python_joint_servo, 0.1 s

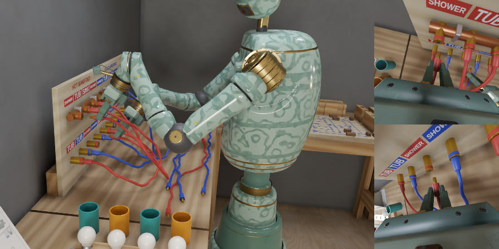R joints 41 10 -46 90 49 -84 81, 555 -4 940, 51 35 -78, -3 -91 -42, 15. L joints 48 13 -24 105 74 -143 85, 562 178 1077, 50 1 -87, 1 -100 -1, 15. Torso joints 394. Base. Camera 165 1324 1460, 9 -94 -32, -99 -11 6
right.servo_j([0.711, 0.175, -0.799, 1.579, 0.847, -1.472, 1.417])
right.gripper.move(0.015)
left.servo_j([0.830, 0.231, -0.426, 1.825, 1.298, -2.501, 1.484])
left.gripper.move(0.015)
torso.move(0.394)
base.move(0.000, 0.000, 0.000)

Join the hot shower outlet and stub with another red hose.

right.servo_j([0.738, 0.118, -0.826, 1.430, 0.812, -1.336, 1.319])
right.gripper.move(0.000)
left.servo_j([0.841, 0.232, -0.432, 1.795, 1.262, -2.451, 1.443])
left.gripper.move(0.000)
